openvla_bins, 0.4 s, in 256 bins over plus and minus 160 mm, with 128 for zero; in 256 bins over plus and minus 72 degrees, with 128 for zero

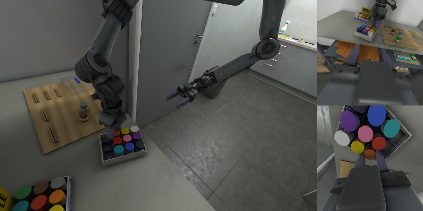R -178 105 589, -14 76 63, -38 55 -74, 35. L 74 -19 710, -76 49 -43, -65 -55 52, 60. Base. Camera 527, 14 -76 -63

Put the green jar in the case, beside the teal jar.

129 124 124 128 128 128 115 128 128 128 128 128 128 162 128 128 128
